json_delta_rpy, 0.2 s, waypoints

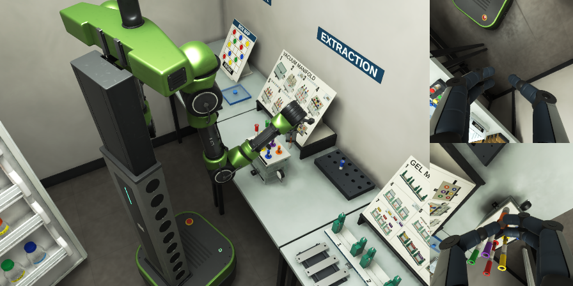R 461 -314 1045, 10 6 -99, -80 -58 -12, 3, tips 0 -10 129, 12 10 131, -12 10 130. L 202 482 946, 7 -12 -99, -50 86 -14, 22, tips 0 20 146, 12 -19 146, -12 -18 146. Base. Camera -482 -950 2148, 45 54 -71, 72 -69 -7

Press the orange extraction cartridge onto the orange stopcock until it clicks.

{"right": {"position": {"x": -22.4, "y": 31.3, "z": 25.5}, "rotation": {"roll": 0.5, "pitch": 0.3, "yaw": 4.2}, "grip": 0.00, "thumb": {"thumb_x": 0.0, "thumb_y": 5.5, "thumb_z": -3.1}, "index": {"index_x": 0.0, "index_y": -3.5, "index_z": -2.1}, "middle": {"middle_x": 0.0, "middle_y": -3.5, "middle_z": -2.1}}, "left": {"position": {"x": -0.1, "y": -0.1, "z": 0.1}, "thumb": {"thumb_x": 0.0, "thumb_y": -0.1, "thumb_z": 0.0}, "index": {"index_x": 0.0, "index_y": -0.1, "index_z": -0.1}, "middle": {"middle_x": 0.0, "middle_y": -0.4, "middle_z": -0.4}}}
